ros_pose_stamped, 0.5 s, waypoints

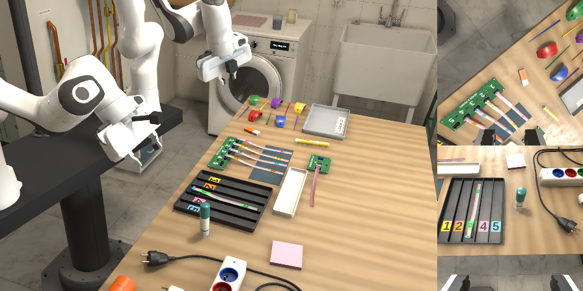R 538 -191 187, 62 11 -78, 17 -99 0, 80. L 498 291 233, 9 25 -96, 43 86 27, 28. Camera 1140 -876 747, -43 75 -51, 86 51 4
right_pose: {position: {x: 0.5384, y: -0.1907, z: 0.1873}, orientation: {x: -0.939, y: -0.080, z: -0.332, w: 0.029}}
right_gripper: {position: 0.0796}
left_pose: {position: {x: 0.4984, y: 0.2905, z: 0.2332}, orientation: {x: 0.222, y: 0.965, z: 0.135, w: 0.014}}
left_gripper: {position: 0.0283}

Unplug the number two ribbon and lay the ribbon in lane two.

right_pose: {position: {x: 0.4924, y: -0.3049, z: 0.2024}, orientation: {x: -0.940, y: -0.079, z: -0.331, w: 0.028}}
left_pose: {position: {x: 0.5355, y: 0.2266, z: 0.2074}, orientation: {x: 0.657, y: 0.705, z: 0.265, w: 0.001}}
